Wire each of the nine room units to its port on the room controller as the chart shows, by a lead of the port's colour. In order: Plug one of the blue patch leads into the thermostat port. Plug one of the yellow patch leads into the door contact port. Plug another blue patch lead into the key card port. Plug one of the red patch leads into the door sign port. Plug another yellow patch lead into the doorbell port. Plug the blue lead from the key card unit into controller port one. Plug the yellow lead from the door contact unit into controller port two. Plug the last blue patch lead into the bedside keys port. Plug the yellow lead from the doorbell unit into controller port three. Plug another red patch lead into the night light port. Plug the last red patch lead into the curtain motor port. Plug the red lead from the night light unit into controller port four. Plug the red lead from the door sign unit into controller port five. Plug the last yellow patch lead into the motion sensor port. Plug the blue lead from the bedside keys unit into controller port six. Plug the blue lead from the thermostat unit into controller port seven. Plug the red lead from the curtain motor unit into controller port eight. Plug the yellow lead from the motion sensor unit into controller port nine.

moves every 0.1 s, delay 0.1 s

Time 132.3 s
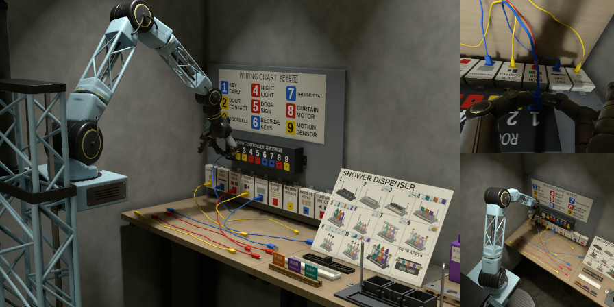C511 R499616866526591531430495571011t500481656i530626655m500515660r470625657e418481780

R504502504
R505501504
R506501504
R506502505
R504502504500500500500
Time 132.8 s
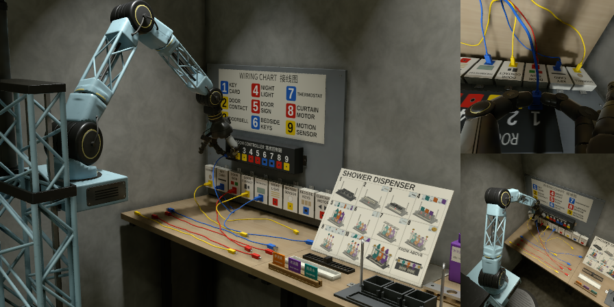C511 R500617867526591531430495571011t500481656i530626655m500515660r470625657e419482781

R503501503
R502501503
hold
R501500502
R500500501
R500500500
R499499499
hold
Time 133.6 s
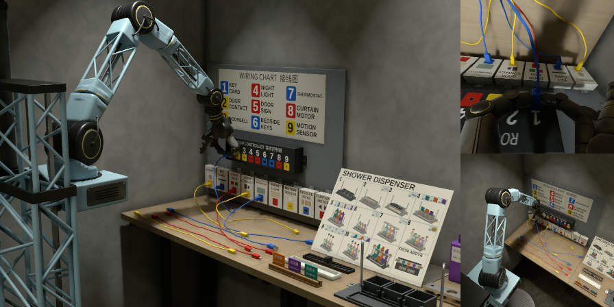C511 R500617867526591532430495571011t500481656i530626655m500515660r470625657e419482780

hold
hold
R500500500t500504498m500494497
Rt500500501m500499500r500501500
R500500501t500499500m500501500r500501500
hold
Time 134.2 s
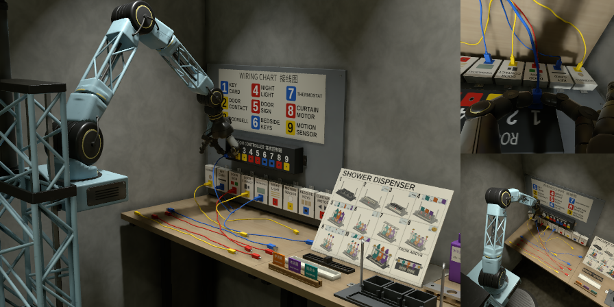C511 R500616867526591531430495571013t500480656i530626655m500516661r470624657e419482780

Rt500499499m500500499
Rt500499500m500501500
R497501497500499500500t500495500m500504500r500502498
R494501494501497500500t500495500m500505500r500503497
R492502492501497499500m500503500
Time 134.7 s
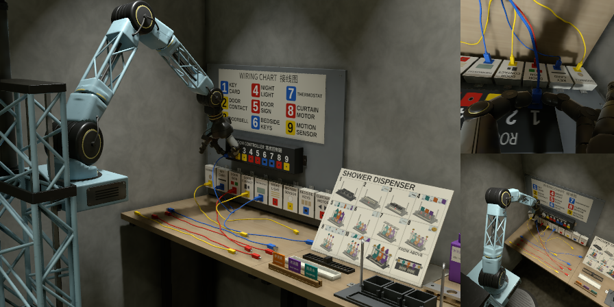C511 R499617867525591532429495570019t500477656i530626655m500519661r470621660e419481779

R492502492501497499500t500499501i500499501m500502500
R490503494501496499500t500501501
R493501494501497499500r500504496
Rt500501501m500500499r500505496
hold
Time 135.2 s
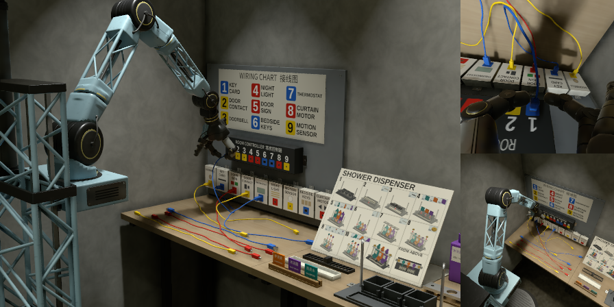C511 R495618863525590535425495566023t500475657i530625656m500522661r470621660e419478775

R500501500r500503497
hold
hold
hold
Rt500503500m500497500
Rt500505500m500495500
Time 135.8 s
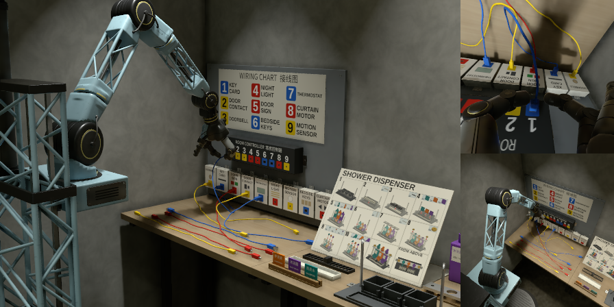C511 R495618863525590535425495566023t500476658i530625656m500522660r470624657e420478775

hold
Rt500504500m500495500
Rt500503500m500495500
Rt500503500m500495500
Rt500504500m500495500
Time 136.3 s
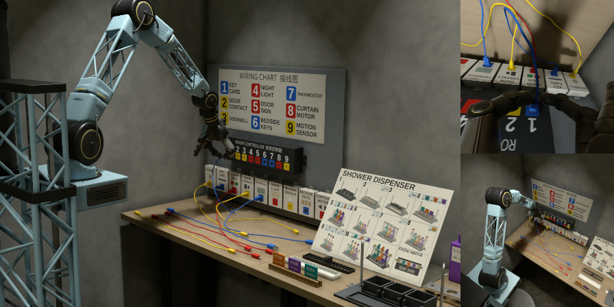C511 R495618863525590535425495566009t500481658i530625656m500514660r470624657e420478775

Rt500504500m500495500
Rt500504500m500495500
Rt500504500m500496500
Rt500501500m500495500
Rt500499499m500494499
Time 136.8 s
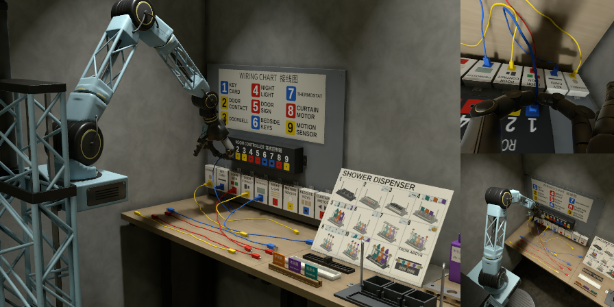C511 R495618863525590535425495566000t500485659i530625656m500509661r470624657e420478775

Rt500504498i500499501m500495497r500499501
Rt500509495i500493506m500488492r500493506
Rt500511494m500487491
Ri500492506r500492506
Ri500492506r500492506
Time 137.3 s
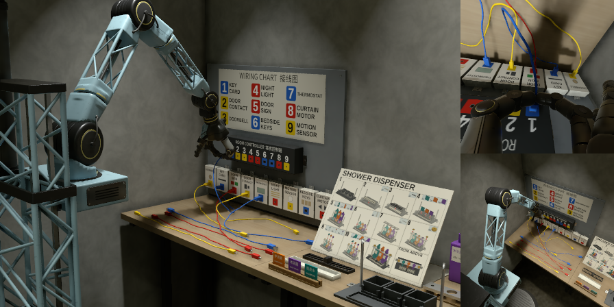C511 R495618863525590535425495566000t500487658i530618662m500507660r470617663e420478775

R501499501i500492506r500492506e498501502
R502499501i500492505r500492505e499501502
R502500502t500509495i500492505m500486492r500492505e500502502
R503500502t500511494i500492505m500484490r500492505e501502501
R504499503t500513492i500492505m500481487r500492505e502502501
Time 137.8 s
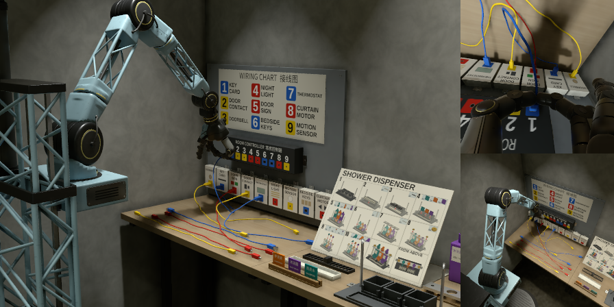C511 R495618863525590535425495566000t500487658i530607670m500507660r470606670e419479776

R504499503t500514491i500492504m500478485r500493504e502501502
R505500503t500515490i500493504m500476483e502502502
R505501504t500516490i500494503m500475483e502503502
R506500504t500513492i500497501m500478486e502503502
R506499505t500511494i500501499m500482489r500500499e502502502
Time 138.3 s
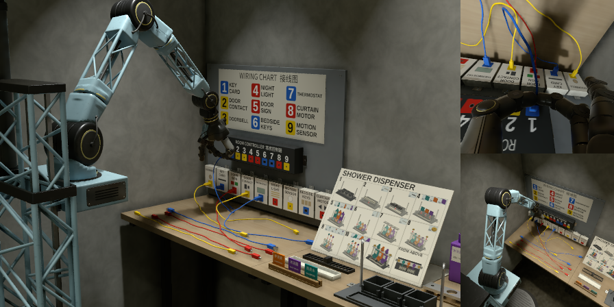C511 R495618864525590535425495566000t500489657i530596676m500505658r470599675e419479776

R505500504t500509495i500505497m500486492r500502498e503502502
Rt500507497i500508496m500489494r500505497e503502502
R506500505t500504498i500509495m500492497r500508496
Rt500502499i500510495m500495498r500509495
Ri500510494m500496499r500510494
